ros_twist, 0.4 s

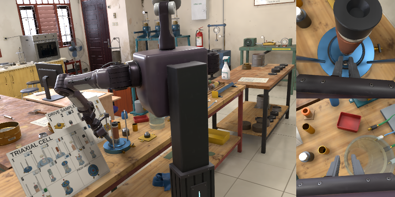R 655 -128 160, 46 9 -88, 17 -99 -1, 28. L 500 207 54, -4 -53 -85, -100 6 0, 13. Base. Camera -1018 525 759, 89 -35 -28, -38 -92 -8

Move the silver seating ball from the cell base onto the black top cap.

right_twist: {linear: {x: 0.000, y: 0.000, z: 0.000}, angular: {x: 0.00, y: 0.00, z: 0.00}}
right_gripper: {position: 0.028}
left_twist: {linear: {x: 0.000, y: 0.018, z: 0.065}, angular: {x: 0.00, y: 0.00, z: 0.07}}
left_gripper: {position: 0.010}
cmd_vel: {linear: {x: 0.000, y: 0.000}, angular: {z: 0.000}}
